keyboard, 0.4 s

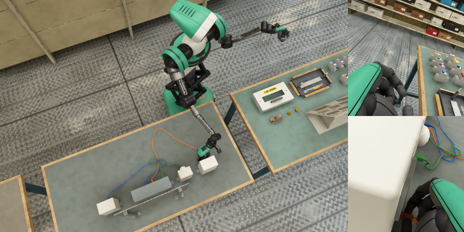R 200 1918 411, 12 91 -40, -95 -1 -31, 0, tips 16 37 105, 19 57 108, 6 45 63, -10 43 56, -22 41 51. L 848 1693 1295, 58 57 -57, -71 2 -70, 6, tips 18 -32 106, 18 -62 108, 6 -43 74, -10 -40 66, -22 -39 60. Base. Camera 1948, -1 93 37, 100 1 0

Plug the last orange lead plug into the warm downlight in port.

R> a4 s4 B 0 0 0.1
